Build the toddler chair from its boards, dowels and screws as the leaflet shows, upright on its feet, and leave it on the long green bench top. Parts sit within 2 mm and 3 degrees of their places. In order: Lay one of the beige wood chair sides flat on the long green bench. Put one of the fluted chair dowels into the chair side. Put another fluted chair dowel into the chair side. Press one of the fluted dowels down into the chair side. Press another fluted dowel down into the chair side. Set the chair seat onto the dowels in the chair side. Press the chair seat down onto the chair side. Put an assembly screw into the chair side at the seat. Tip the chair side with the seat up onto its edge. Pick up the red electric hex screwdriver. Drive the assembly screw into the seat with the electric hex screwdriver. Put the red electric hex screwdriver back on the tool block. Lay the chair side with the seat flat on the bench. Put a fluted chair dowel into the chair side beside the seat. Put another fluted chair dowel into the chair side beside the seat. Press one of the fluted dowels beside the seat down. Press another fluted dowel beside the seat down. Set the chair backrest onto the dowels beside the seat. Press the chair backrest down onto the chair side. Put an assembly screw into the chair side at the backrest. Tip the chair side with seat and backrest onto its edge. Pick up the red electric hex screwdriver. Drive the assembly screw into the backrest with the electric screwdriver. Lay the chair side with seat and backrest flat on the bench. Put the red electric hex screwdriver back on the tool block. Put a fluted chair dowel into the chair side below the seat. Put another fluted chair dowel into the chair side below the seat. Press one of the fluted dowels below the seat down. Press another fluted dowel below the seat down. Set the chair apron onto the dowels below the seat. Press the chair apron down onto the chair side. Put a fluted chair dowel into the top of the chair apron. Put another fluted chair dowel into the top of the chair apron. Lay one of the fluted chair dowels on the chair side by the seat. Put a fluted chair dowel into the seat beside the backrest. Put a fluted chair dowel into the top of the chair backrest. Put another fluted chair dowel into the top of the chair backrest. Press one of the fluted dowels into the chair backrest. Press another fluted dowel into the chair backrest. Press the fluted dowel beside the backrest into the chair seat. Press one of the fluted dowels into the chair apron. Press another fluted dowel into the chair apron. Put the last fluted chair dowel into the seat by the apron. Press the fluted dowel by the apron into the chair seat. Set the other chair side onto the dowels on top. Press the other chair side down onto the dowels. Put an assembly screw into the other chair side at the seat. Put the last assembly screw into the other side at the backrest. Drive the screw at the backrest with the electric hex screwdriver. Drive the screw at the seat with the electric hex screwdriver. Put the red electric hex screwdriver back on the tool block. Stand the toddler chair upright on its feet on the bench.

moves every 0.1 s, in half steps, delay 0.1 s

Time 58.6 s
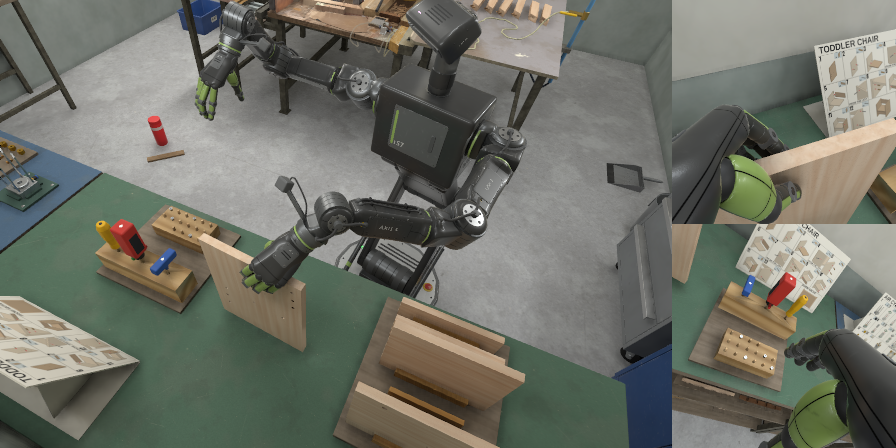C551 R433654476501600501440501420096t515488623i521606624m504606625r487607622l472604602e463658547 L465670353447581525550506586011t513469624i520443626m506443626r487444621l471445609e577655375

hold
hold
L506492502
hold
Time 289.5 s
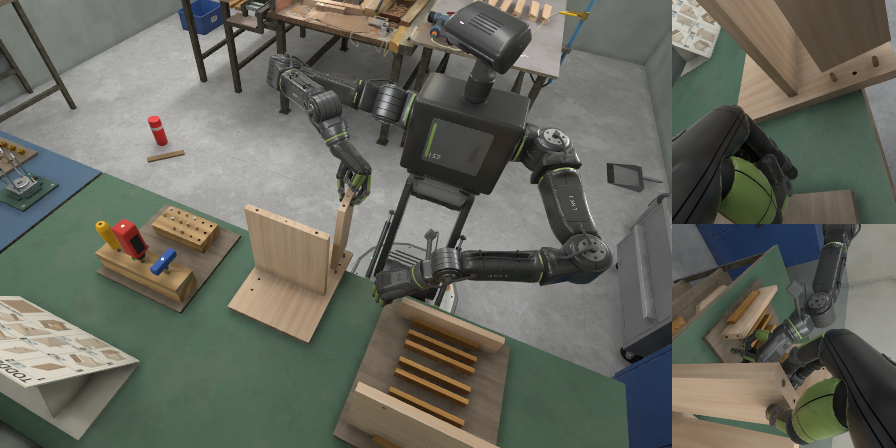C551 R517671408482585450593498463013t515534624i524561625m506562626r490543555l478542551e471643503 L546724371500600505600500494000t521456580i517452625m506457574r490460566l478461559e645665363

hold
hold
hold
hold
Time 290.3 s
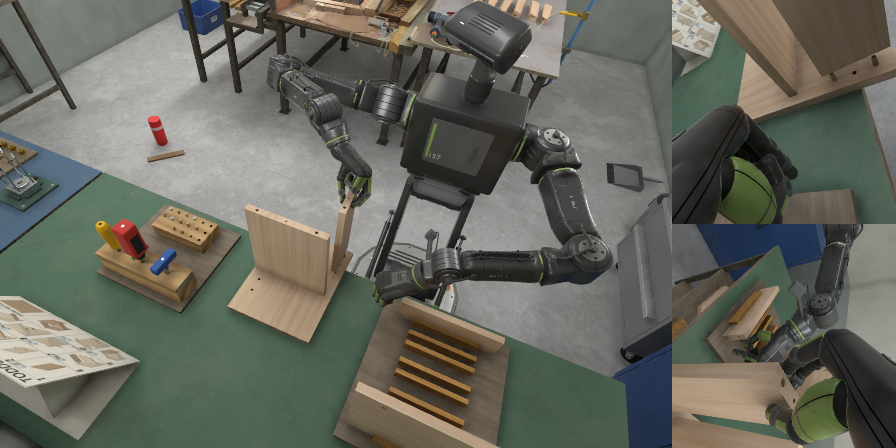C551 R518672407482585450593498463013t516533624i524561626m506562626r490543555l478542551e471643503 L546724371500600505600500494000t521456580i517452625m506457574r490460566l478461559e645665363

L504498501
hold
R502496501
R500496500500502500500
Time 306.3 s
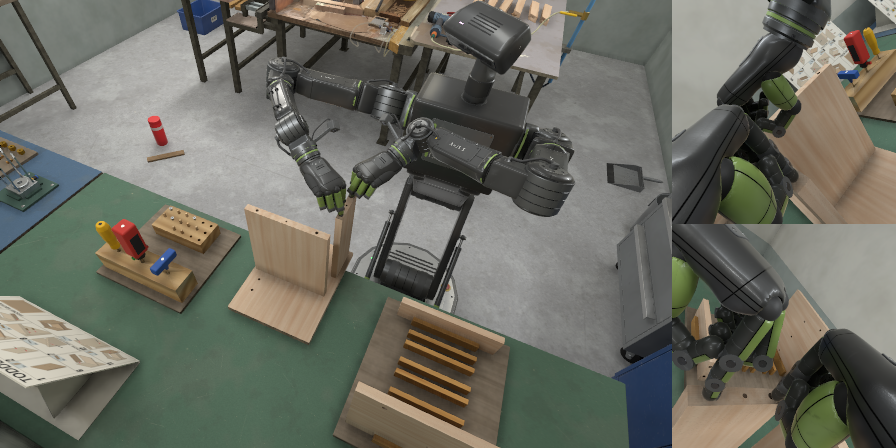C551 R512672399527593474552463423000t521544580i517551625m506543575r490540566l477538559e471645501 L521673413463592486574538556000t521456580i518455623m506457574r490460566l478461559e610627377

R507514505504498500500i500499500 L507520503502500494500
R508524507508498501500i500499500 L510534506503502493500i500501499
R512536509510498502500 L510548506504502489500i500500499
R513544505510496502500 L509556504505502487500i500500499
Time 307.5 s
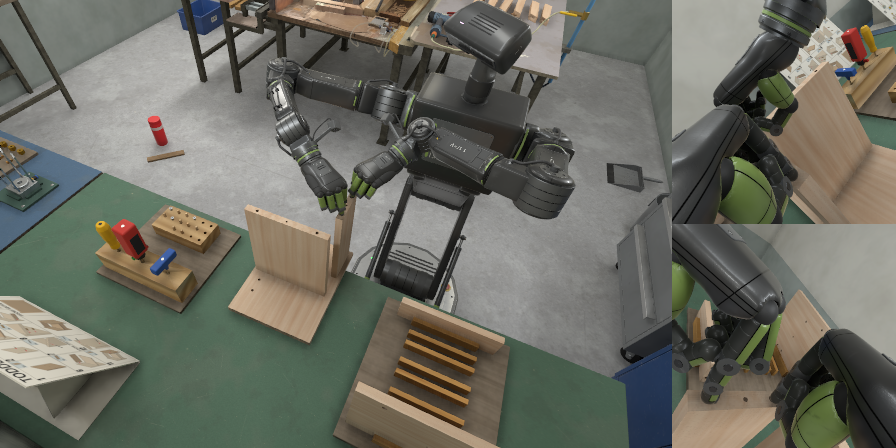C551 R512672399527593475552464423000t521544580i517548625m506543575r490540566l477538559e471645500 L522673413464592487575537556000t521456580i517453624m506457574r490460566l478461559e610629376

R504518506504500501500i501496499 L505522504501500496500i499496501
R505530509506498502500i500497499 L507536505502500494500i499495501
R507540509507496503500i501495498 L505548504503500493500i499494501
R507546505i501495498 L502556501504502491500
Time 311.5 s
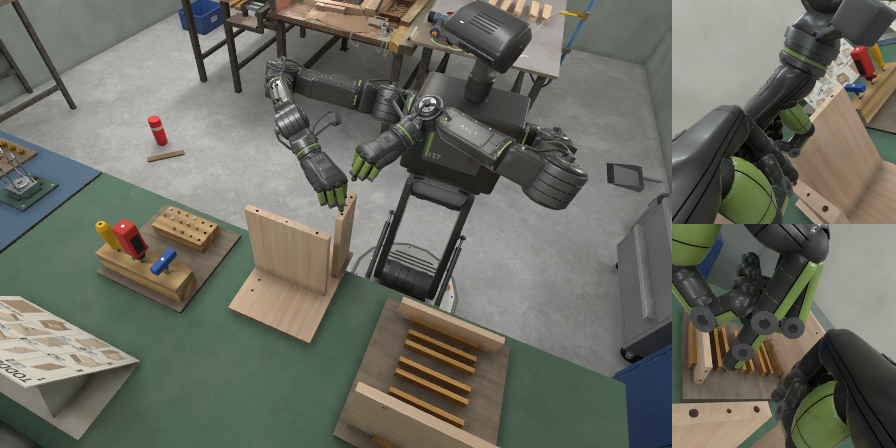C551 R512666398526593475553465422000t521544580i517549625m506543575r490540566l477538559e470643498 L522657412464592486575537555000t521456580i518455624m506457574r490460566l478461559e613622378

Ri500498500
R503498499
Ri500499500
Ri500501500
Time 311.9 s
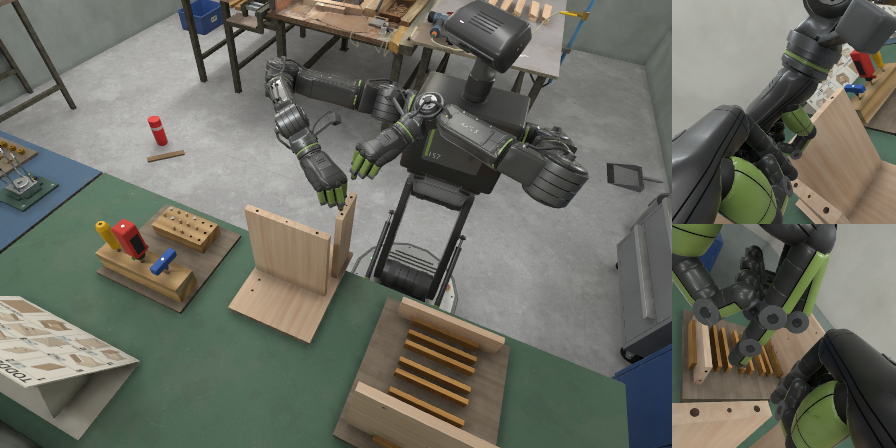C551 R512666398526593475552465422000t521544580i517547624m506543575r490540566l477538559e470643498 L521656412464592487575537555000t521456580i517453624m506457574r490460566l478461559e613621378

L506498500
hold
Ri500502501
Ri500502501
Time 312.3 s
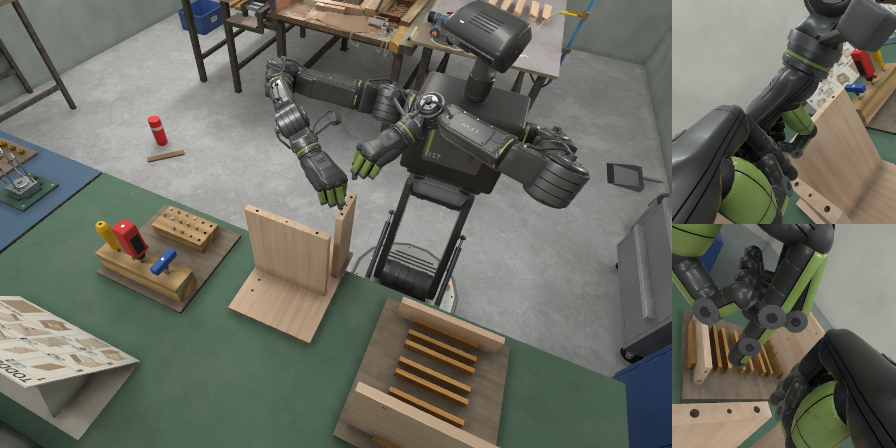C551 R512666398526593475552465422000t521544580i518545624m506543575r490540566l477538559e470643498 L522656412464592486575537555000t521456580i517453624m506457574r490460566l478461559e613621378

hold
Rt500501501i499502501
Rt500500512i498514503
Rt497486534i497534504
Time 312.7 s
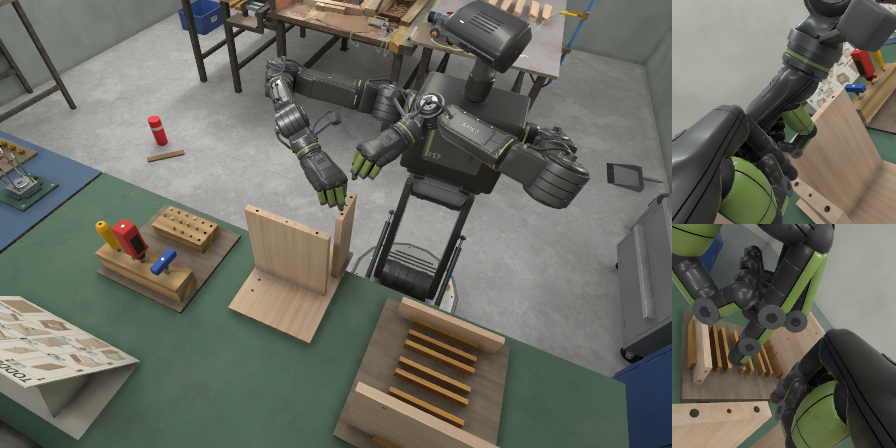C551 R512666398526593475552465422000t521544581i517548625m506543575r490540566l477538559e470643498 L522656412464592487575537555000t521456580i517453624m506457574r490460566l478461559e613621377

Rt495459542i497549501l501501500
Rt495449528i499546496
Rt497459508
Rt499480498
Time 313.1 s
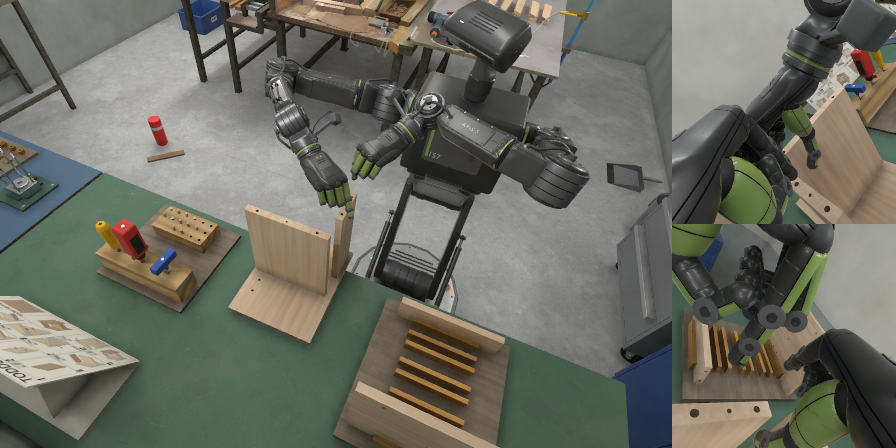C551 R512666398526593475552465422055t516501625i515597626m506543575r490540566l478539559e470643498 L522656412464592487575537555000t521456580i517453624m506457574r490460566l478461559e613621377

Rt500492498
Rl501500500
hold
B500499500
B500495501
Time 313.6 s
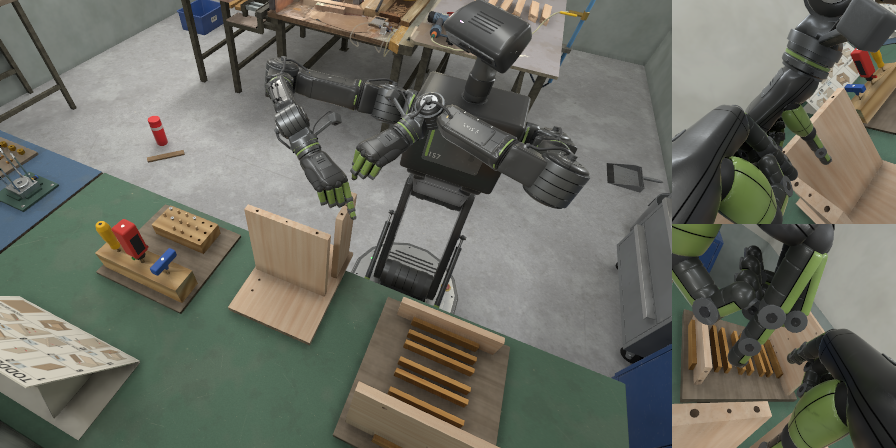C551 R512666398526593475552465422070t515488623i515602625m506543575r490540566l479539560e470643498 L522656412464592487575537555000t521456580i517453624m506457574r490460566l478461559e613621377

B499490503
B498484504
B497478505
B497473507
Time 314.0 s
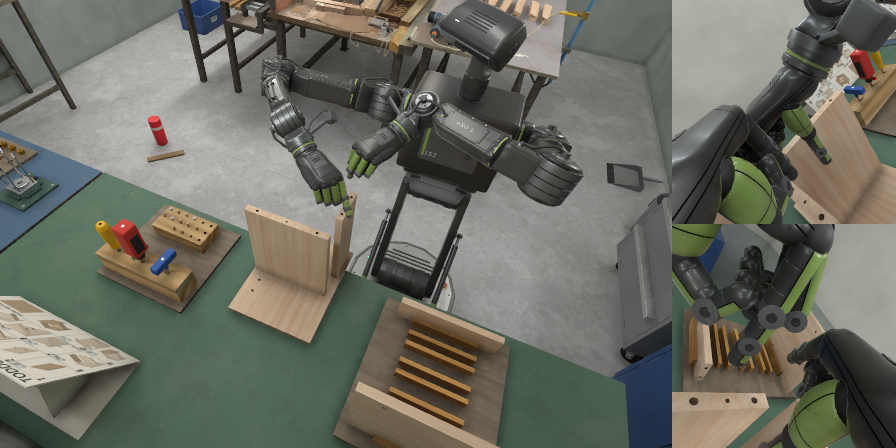C551 R508666399526593475553465423070t515488623i515602625m506543575r490540566l479539560e467643499 L518656413464592486574537556000t521456580i517453624m506457574r490460566l478461559e610621380

B497468508
B496463509
B495459510
B495455512
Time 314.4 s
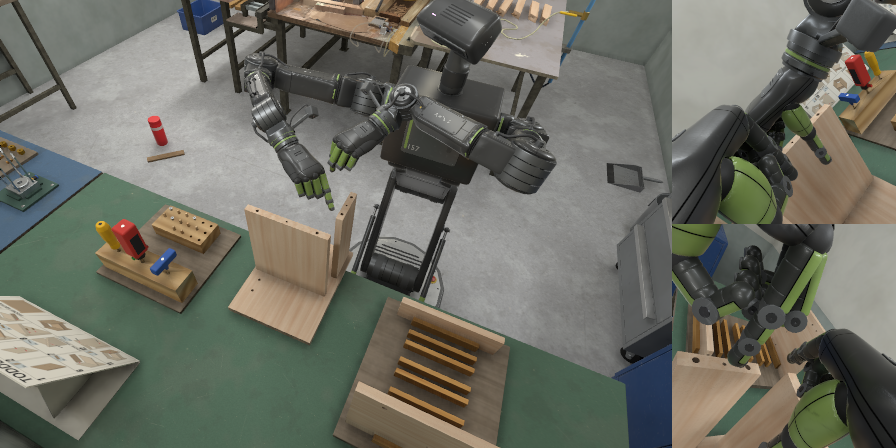C551 R497666404527593476555465424070t515488623i515602625m506543575r490540566l479539560e454643503 L507656419465592485573537558000t521456580i517453624m506457574r490460566l478461559e601621387

B495451512
B495448513
B495446514
B495443515
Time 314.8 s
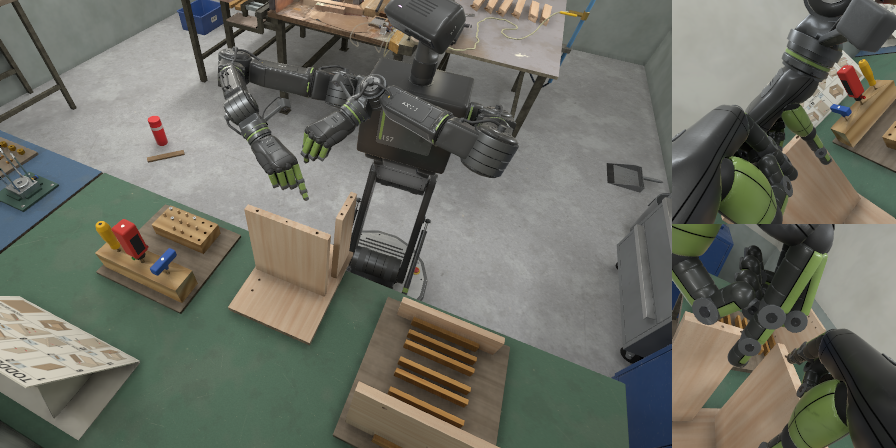C551 R481666411528593477558465426070t515488623i515602625m506543575r490540566l479539560e435643508 L490656426465592484570537560000t521456580i517453624m506457574r490460566l478461559e586621397

B494442515
B494441515
B494441514
B494440514
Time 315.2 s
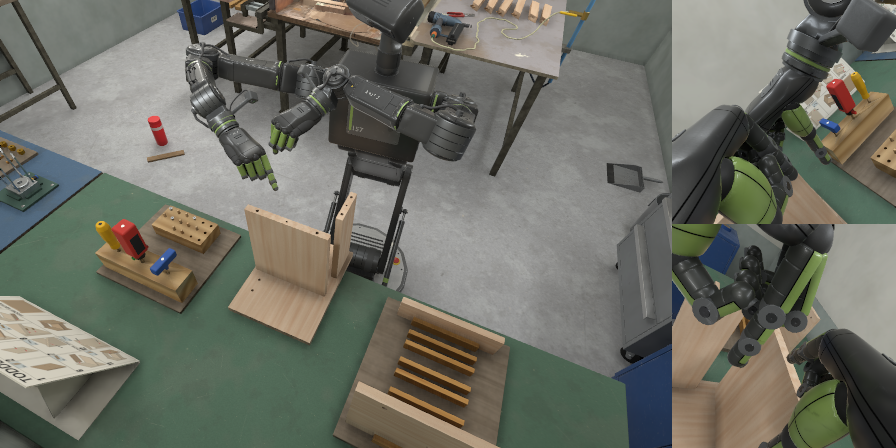C551 R462666418529593478561465429070t515488623i515602625m506543575r490540566l479539560e412643513 L470656434466592482568537564000t521456580i517453624m506457574r490460566l478461559e567622409

B494441515
B494442515
B494444514
B495447513
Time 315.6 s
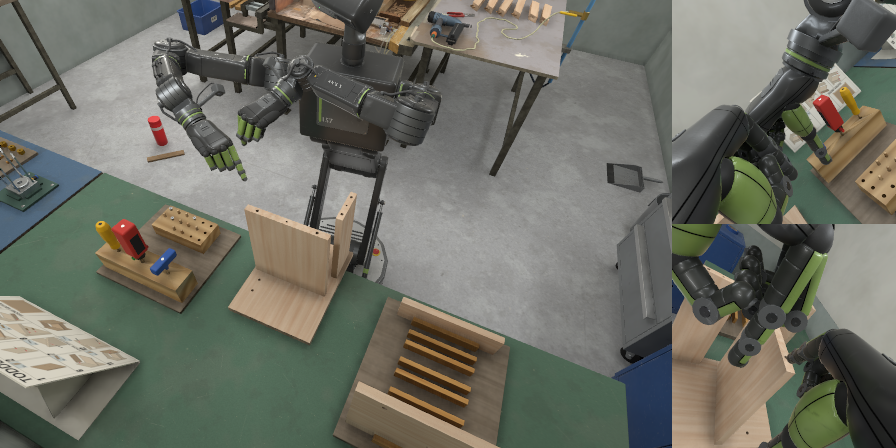C551 R442666425530593480564465432070t515488623i515602625m506543575r490540566l479539560e388643517 L450656440467592481565537567000t521456580i517453624m506457574r490460566l478461559e548622420

B495450513
B495453512
B495456511
B496460510
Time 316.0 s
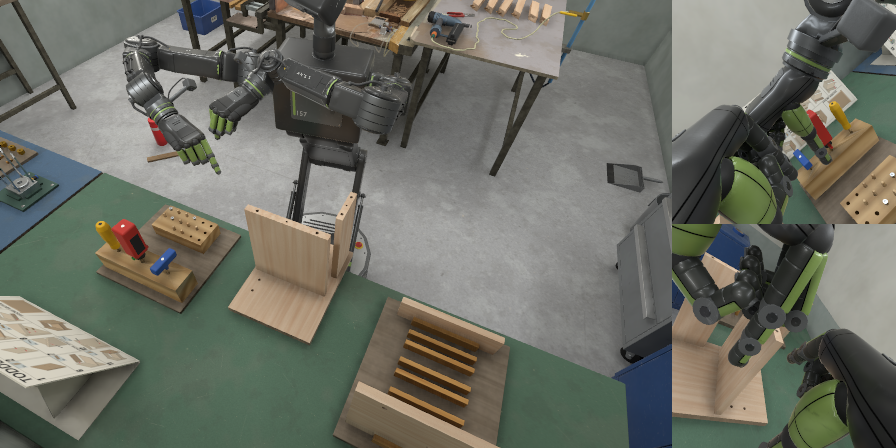C551 R425666429530593481567465434070t515488623i515602625m506543575r490540566l479539560e367643519 L432656445468592480562537569000t521456580i517453624m506457574r490460566l478461559e531622429

B497465509
B497470507
B497476506
B498481505
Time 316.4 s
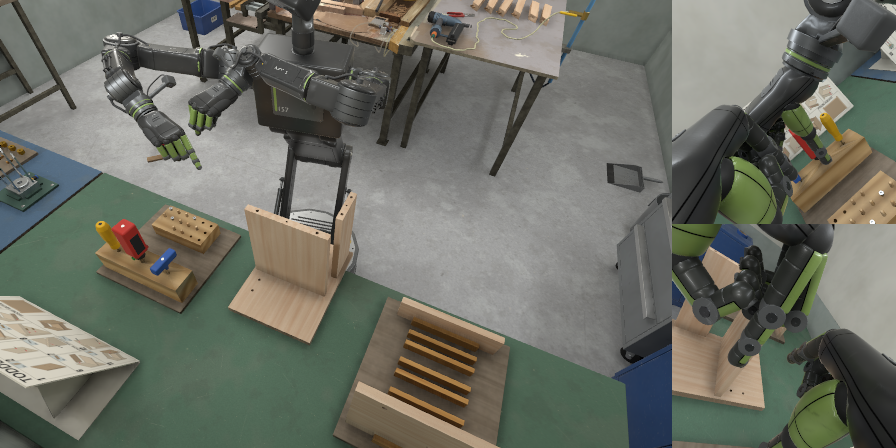C551 R413666432531593481568465436070t515488623i515602625m506543575r490540566l479539560e352643521 L420656448468592479561537570000t521456580i517453624m506457574r490460566l478461559e519622434

B498486504
B499492502
hold
hold
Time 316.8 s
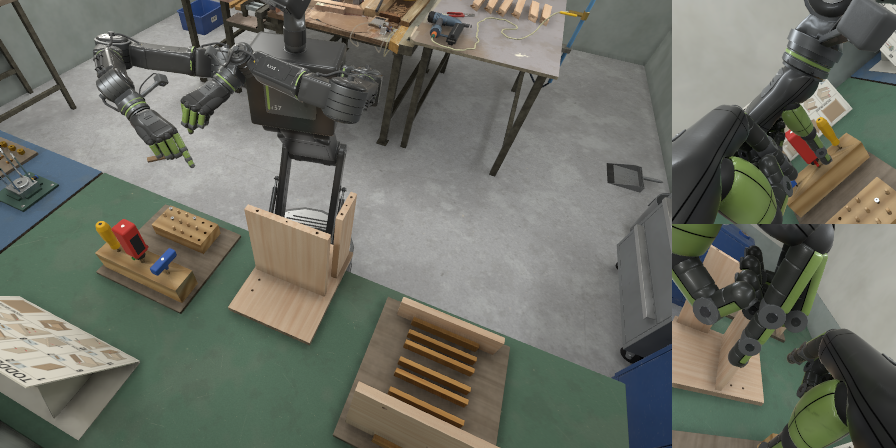C551 R410666433531593482569465437070t515488623i515602625m506543575r490540566l479539560e346643521 L416656449468592478560537571000t521456580i517453624m506457574r490460566l478461559e514622437

hold
hold
hold
hold
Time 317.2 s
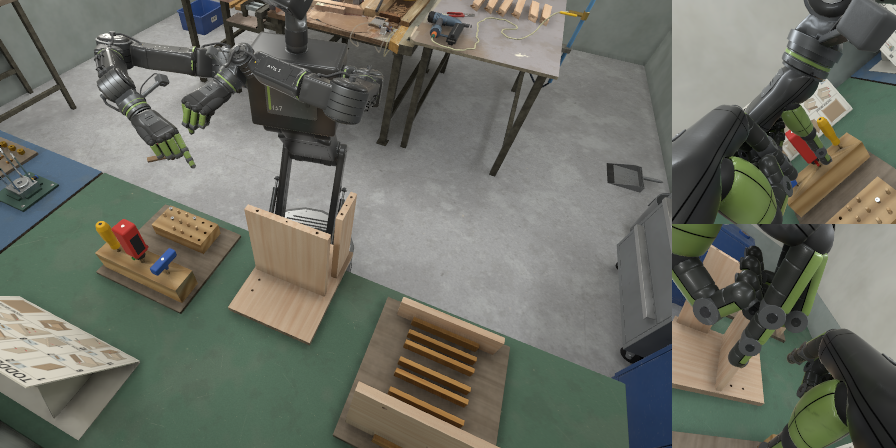C551 R410666433531593482569465437070t515488623i515602625m506543575r490540566l479539560e346643521 L417656449468592479560537571000t521456580i517453624m506457574r490460566l478461559e513622437

hold
hold
hold
hold
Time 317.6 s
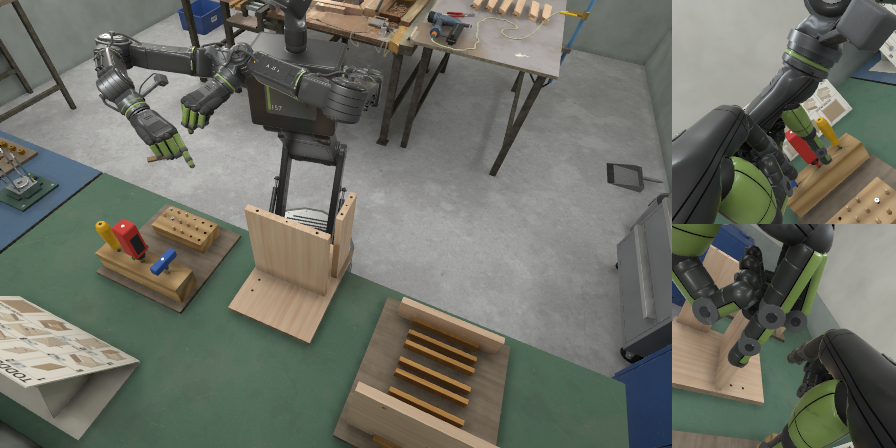C551 R410666433531593482569465437070t515488623i515602625m506543575r490540566l479539560e346643521 L416656449468592479560537571000t521456580i517453624m506457574r490460566l478461559e513621437

R483504517503514503500t500508501i500492500
R461510532507530505500t500512501i500488500
R453512537509536506500t500513501i500489499
R453512537509536506500t500511496i500489488
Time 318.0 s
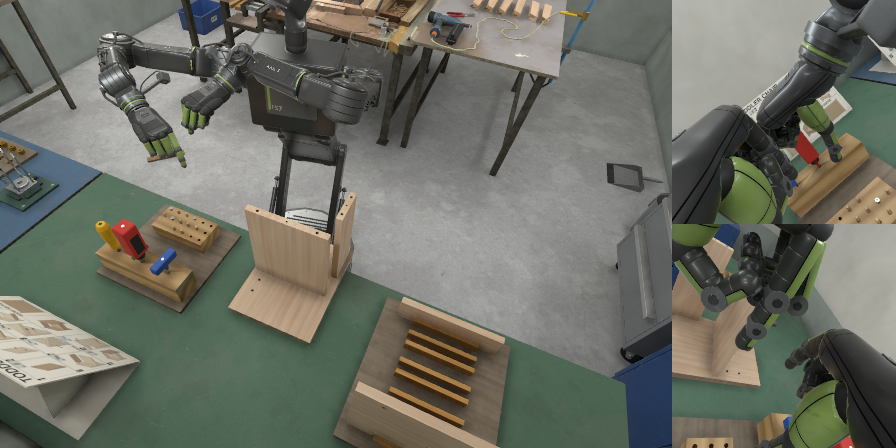C551 R404668437526595481560469426055t515497624i515591625m506543575r490540566l479539560e346645527 L416656449468592479560537571000t521456580i517453624m506457574r490460566l478461559e513621437

R456512534508536507500t500511490i501488483
R456514534510534508500t500513483i501490485
R454514533510534506500t501510486i502491493
R454514533509536506500t501512492i501490499
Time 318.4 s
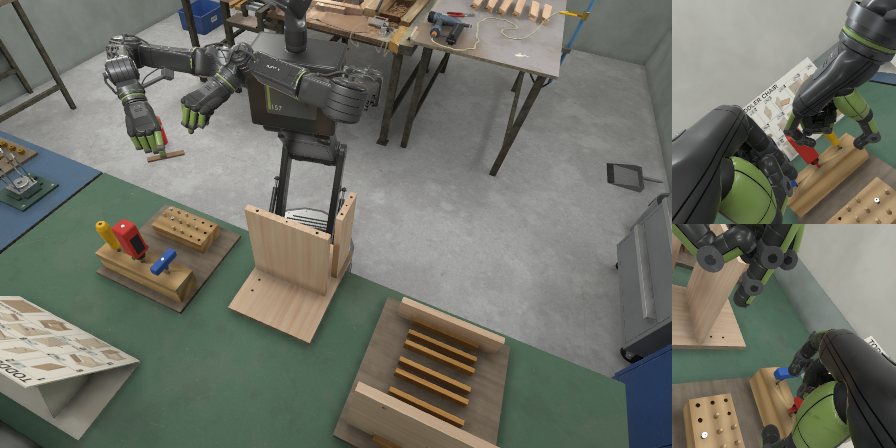C551 R393672444516597482539477411031t516514611i516577608m506543575r490540566l479539560e346652538 L416656449468592479560537571000t521456580i517453624m506457574r490460566l478461559e513622437

R454512533508536507500t501510497i501489500
R455514536510534508500t501511499i500495500
R456514534510534506500t500504500i500499499
R454514533509536506500t499497500i500498499m500500498r500500499l500500499
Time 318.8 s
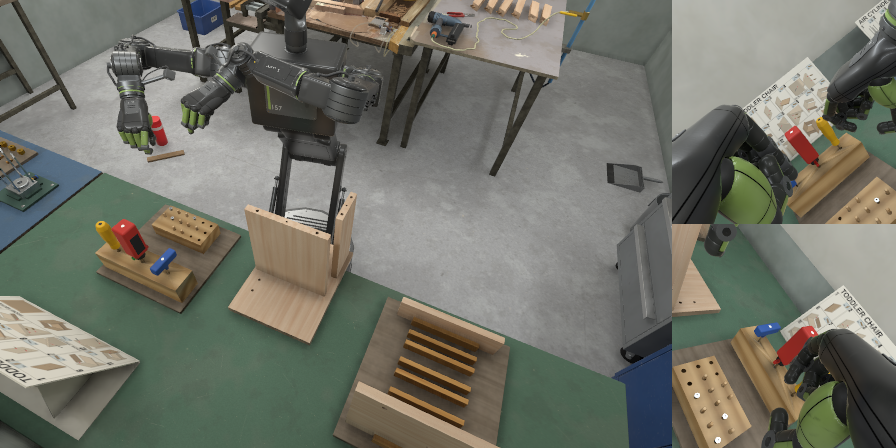C551 R382676452508599485515484402013t517527606i517567608m506543575r490540566l479539560e348657547 L416656449468592479560537571000t521456580i517453624m506457574r490460566l478461559e513622437

R454516533508536507500t500499500i500498500m500501500r500501500l500499500e510524528
R457520532510534508500t500502500r500500501l500500501e509522521
R461534527511530511500t501504500m500500501r500500501l500500501
R472554521512524513500t500500499i500499500
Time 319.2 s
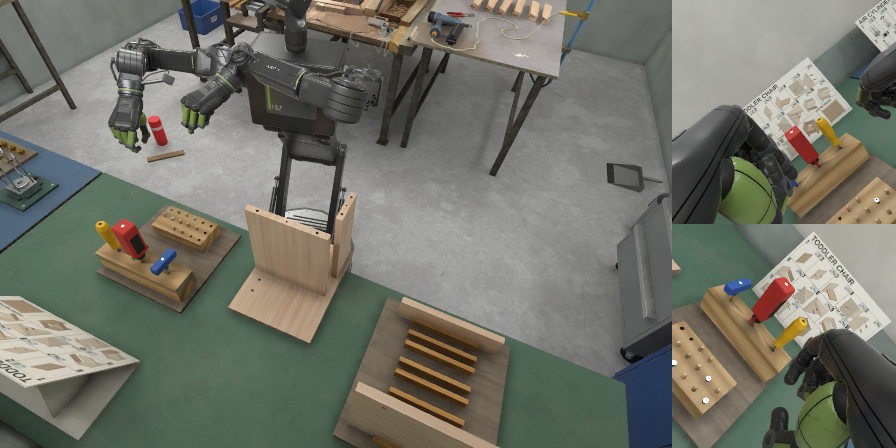C551 R372681459500600491490491401013t517527607i517565608m506544574r490540566l479539560e350662552 L416656449468592479560537571000t521456580i517453624m506457574r490460566l478461559e513621437

R504568500510502513500t501502499i501496499m500500498r500500498l500500498
R535572477506480511500t500501500i500499500m500500499r500500499l501500499
R552568467503466510500t500503500i500497499m500500499r500500498l501500498
R557562465501462507500t500501501i500501501m500500501r500500501l500500501
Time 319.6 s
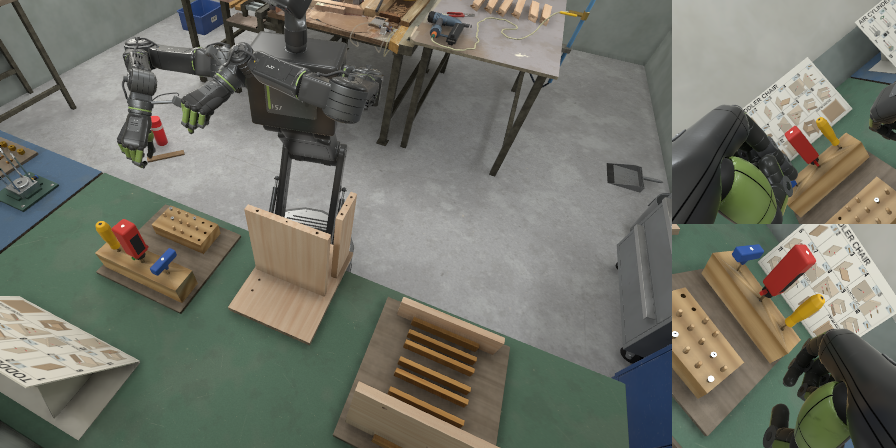C551 R373696457491600497493496400010t517529606i518563607m506544573r490540565l479539559e350660552 L416656449468592479560537571000t521456580i517453624m506457574r490460566l478461559e513621437

R560558464500462504500l500500501
R559558466500462504500
R559558466499462504500m500500501
R557556465499462504500
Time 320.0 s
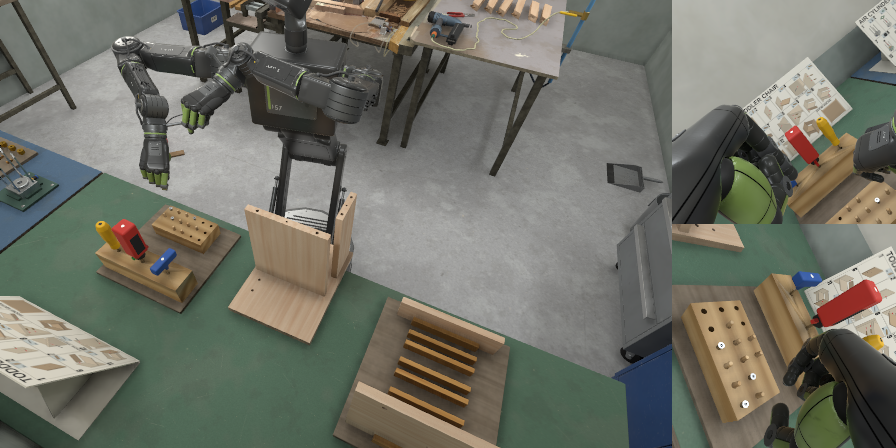C551 R385709449488599495521498402009t517530607i518564608m506544574r490540566l479539560e347655541 L416656449468592479560537571000t521456580i517453624m506457574r490460566l478461559e513621437

R557556465500462504500
R558556463500464504500
R560556464499464504500
R554552468499464504500
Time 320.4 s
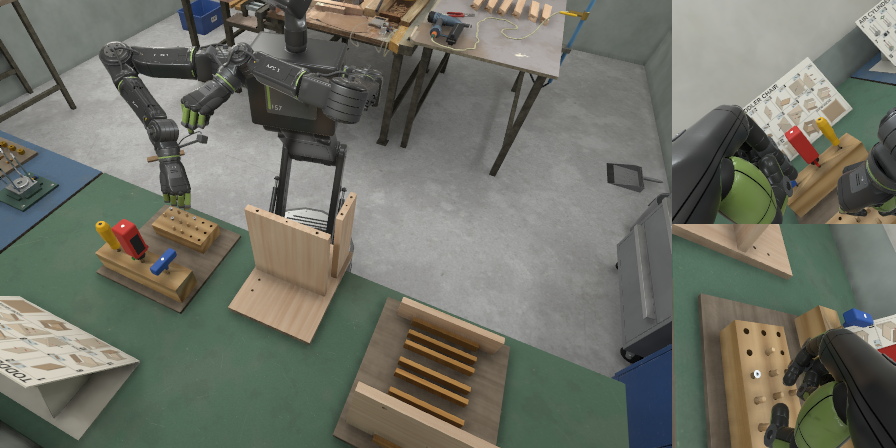C551 R397722441486599492547500412009t517530607i518564608m506543574r490540566l479539560e345652524 L416656449468592479560537571000t521456580i517453624m506457574r490460566l478461559e513621437

R535532482499478502500
hold
hold
hold
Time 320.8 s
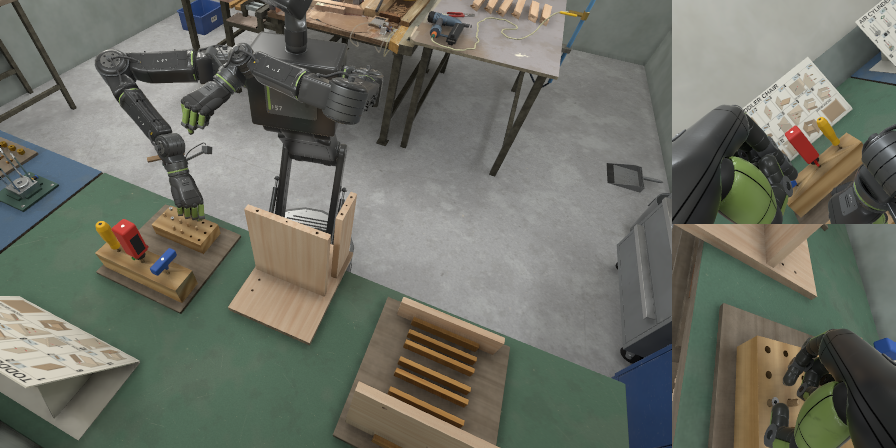C551 R402728437486599490558500418009t517530607i518564608m506543574r490540566l479539560e347652512 L416656449468592479560537571000t521456580i517453624m506457574r490460566l478461559e513621437

R502498501
hold
R500504500
R494514500
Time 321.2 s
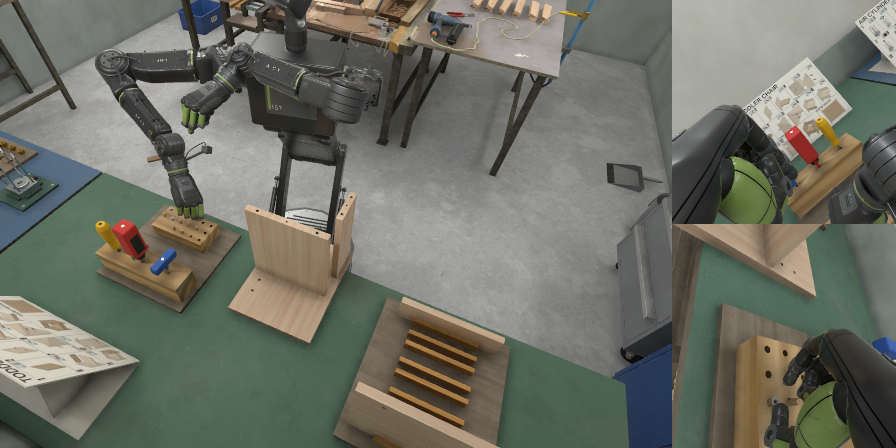C551 R402728437486599490558500418009t517530607i518564608m506543574r490540566l479539560e347652512 L416656449468592479560537571000t521456580i517453624m506457574r490460566l478461559e513621437

R492520499
R496520500
R501514503499498502500
hold
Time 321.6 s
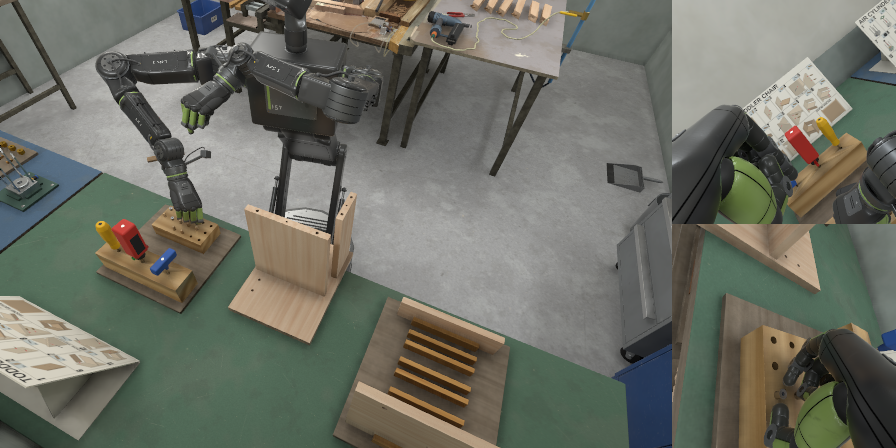C551 R401732437486599490558500418009t517530607i518564608m506543574r490540566l479539560e347653512 L416656449468592479560537571000t521456580i517453624m506457574r490460566l478461559e513621437

R502498501500500500500
R502498501
hold
hold
R504504501
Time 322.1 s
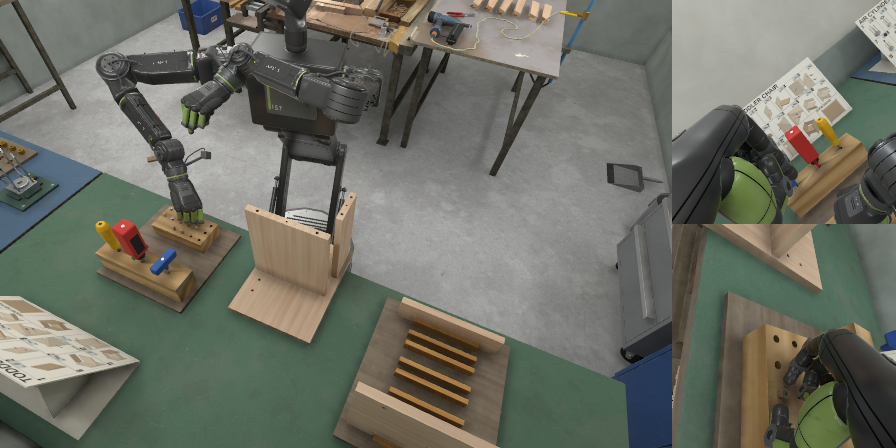C551 R401733437486599490558500419009t517530607i518564608m506543574r490540566l479539560e347654512 L416656449468592479560537571000t521456580i517453624m506457574r490460566l478461559e513621437

R504508501t500505500i500494500
R504506501i500495500
Ri500495501
R500506504t500502500i500496501
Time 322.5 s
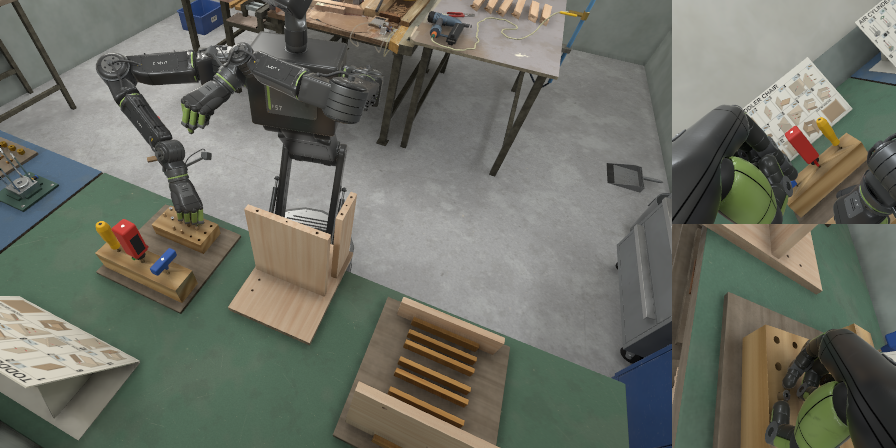C551 R401733436486598489558499419004t517533607i518560607m506543574r490540566l479539560e347654511 L417656449468592479560537571000t521456580i517453624m506457574r490460566l478461559e513621437

Ri500496501
Rt500497500i500495501
Rt500499499i500499500
Rt501502498i501498499m500500498r500500498l500500499
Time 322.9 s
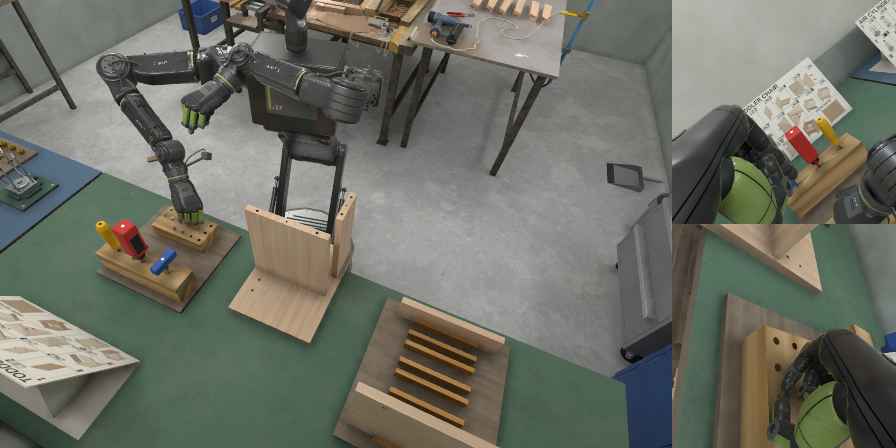C551 R401733436486598489558499419001t517534607i519556608m506543574r490540566l479539560e347654511 L417656449468592479560537571000t521456580i517453624m506457574r490460566l478461559e513621437

Rt501505498m500500497r500500497l501500497
Rm500500497r500500497
Ri500497499m500500497r500500497l501501497
Rm500500497r500500497
